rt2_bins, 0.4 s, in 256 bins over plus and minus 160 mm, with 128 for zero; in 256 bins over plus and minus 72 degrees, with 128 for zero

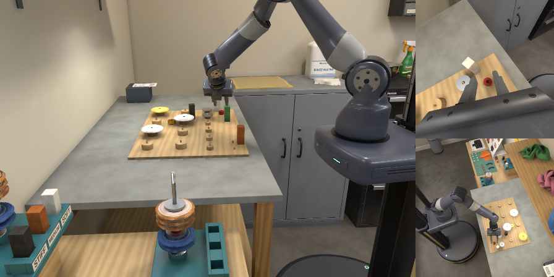R 406 -428 958, -23 -60 -76, -94 35 0, 37. Base. Camera 653 862 1302, -14 -92 -36, -99 15 -2

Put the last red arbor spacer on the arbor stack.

0 127 128 107 128 128 128 169 128 128 128
